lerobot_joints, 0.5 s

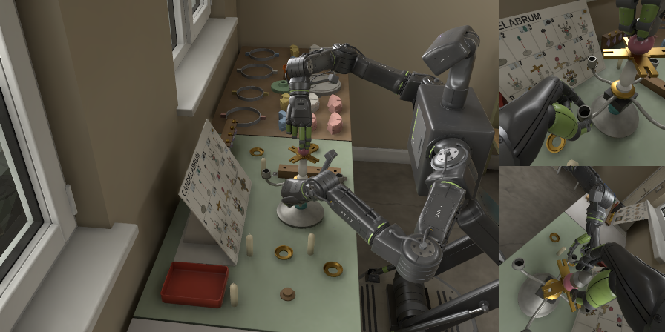R joints 105 18 -84 82 121 -71 -30, 446 56 287, -1 -1 -100, -9 100 -1, 34, tips 15 22 124, 24 72 126, 7 71 125, -10 40 64, -22 40 58. L joints 60 68 -56 117 90 -53 35, 444 176 161, -16 -50 -85, -95 32 0, 11, tips 15 -29 124, 15 -65 125, 7 -45 63, -10 -43 56, -22 -42 51. Torso joints 333. Base. Camera 418 1376 1106, 12 -81 -57, -99 -14 -2
{"right_j1.pos": 105.3, "right_j2.pos": 18.0, "right_j3.pos": -83.5, "right_j4.pos": 81.8, "right_j5.pos": 121.1, "right_j6.pos": -70.9, "right_j7.pos": -29.8, "right_grip.pos": 36, "right_thumb_x.pos": 14.6, "right_thumb_y.pos": 21.9, "right_thumb_z.pos": 124.2, "right_index_x.pos": 23.8, "right_index_y.pos": 71.6, "right_index_z.pos": 125.7, "right_middle_x.pos": 6.6, "right_middle_y.pos": 71.1, "right_middle_z.pos": 125.0, "right_ring_x.pos": -9.8, "right_ring_y.pos": 39.9, "right_ring_z.pos": 64.3, "right_little_x.pos": -21.7, "right_little_y.pos": 40.0, "right_little_z.pos": 57.9, "left_j1.pos": 60.2, "left_j2.pos": 68.2, "left_j3.pos": -56.5, "left_j4.pos": 117.0, "left_j5.pos": 90.5, "left_j6.pos": -52.9, "left_j7.pos": 35.0, "left_grip.pos": 12, "left_thumb_x.pos": 15.1, "left_thumb_y.pos": -28.9, "left_thumb_z.pos": 124.0, "left_index_x.pos": 15.1, "left_index_y.pos": -65.5, "left_index_z.pos": 124.9, "left_middle_x.pos": 6.8, "left_middle_y.pos": -44.9, "left_middle_z.pos": 62.9, "left_ring_x.pos": -10.4, "left_ring_y.pos": -43.4, "left_ring_z.pos": 55.6, "left_little_x.pos": -22.2, "left_little_y.pos": -41.9, "left_little_z.pos": 51.0, "t1.pos": 332.6, "forward.pos": 0.0, "left.pos": 0.0, "turn_left.pos": 0.0}

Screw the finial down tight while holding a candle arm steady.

{"right_j1.pos": 101.5, "right_j2.pos": 0.8, "right_j3.pos": -77.5, "right_j4.pos": 52.0, "right_j5.pos": 129.5, "right_j6.pos": -104.1, "right_j7.pos": -80.7, "right_grip.pos": 36, "right_thumb_x.pos": 14.2, "right_thumb_y.pos": 21.8, "right_thumb_z.pos": 124.3, "right_index_x.pos": 23.8, "right_index_y.pos": 72.1, "right_index_z.pos": 125.3, "right_middle_x.pos": 6.7, "right_middle_y.pos": 71.9, "right_middle_z.pos": 125.7, "right_ring_x.pos": -9.8, "right_ring_y.pos": 39.9, "right_ring_z.pos": 66.0, "right_little_x.pos": -20.8, "right_little_y.pos": 39.0, "right_little_z.pos": 59.4, "left_j1.pos": 60.2, "left_j2.pos": 68.2, "left_j3.pos": -56.5, "left_j4.pos": 117.1, "left_j5.pos": 90.4, "left_j6.pos": -52.9, "left_j7.pos": 35.2, "left_grip.pos": 0, "left_thumb_x.pos": 16.1, "left_thumb_y.pos": -42.6, "left_thumb_z.pos": 120.1, "left_index_x.pos": 17.2, "left_index_y.pos": -51.5, "left_index_z.pos": 120.9, "left_middle_x.pos": 6.8, "left_middle_y.pos": -45.0, "left_middle_z.pos": 62.9, "left_ring_x.pos": -10.6, "left_ring_y.pos": -43.7, "left_ring_z.pos": 55.3, "left_little_x.pos": -21.8, "left_little_y.pos": -41.9, "left_little_z.pos": 51.1, "t1.pos": 333.0, "forward.pos": 0.1, "left.pos": -0.1, "turn_left.pos": 0.0}
